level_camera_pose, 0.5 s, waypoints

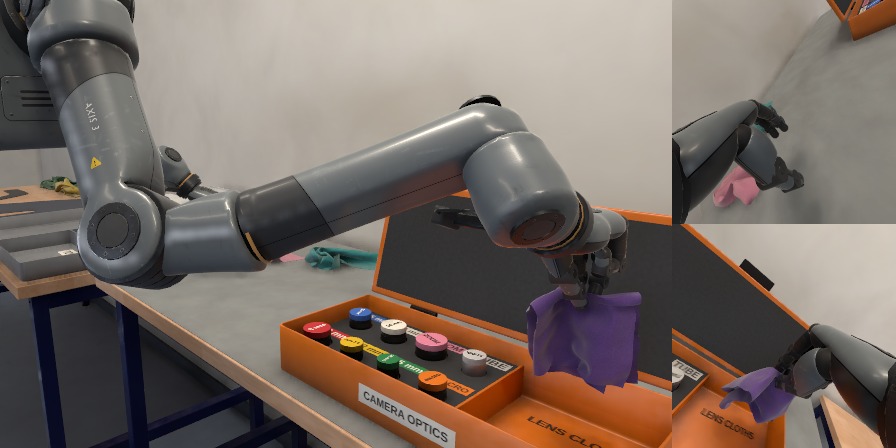R 270 197 563, 33 90 29, 66 -44 60, 0, tips 13 36 124, 24 52 125, 6 52 125, -14 43 56. L -263 303 1226, 15 99 1, -99 15 -3, 68, tips 17 -4 123, 27 -89 125, 6 -89 125, -13 -40 67. Camera 397, 0 21 98, 100 0 0
R568549391533590529566456560000t500500500i500500500m500500500r500500500 L434576557515599501401515497068t500500500i500500500m500500500r500500500

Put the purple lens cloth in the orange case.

R570573394537587533564450559000t505519494i499491496m500491496
